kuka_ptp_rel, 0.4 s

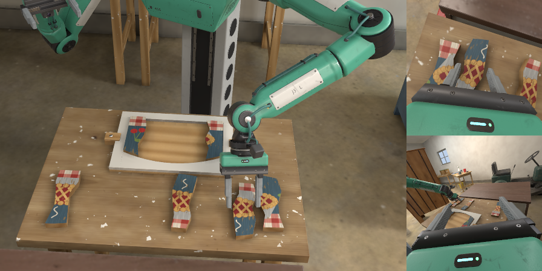R joints 16 28 7 137 -102 65 -12, 496 -179 304, 58 81 -7, 81 -58 -5, 110. L joints 98 61 -121 104 52 -60 -92, 638 434 37, 46 26 -85, 49 -87 0, 60. Torso joints 588. Camera 1503 689 1016, -70 -30 -65, -42 90 4

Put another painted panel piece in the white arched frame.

L: PTP_REL {A1 -0.83, A2 -0.29, A3 -0.08, A4 -0.40, A5 -0.68, A6 0.54, A7 0.58}
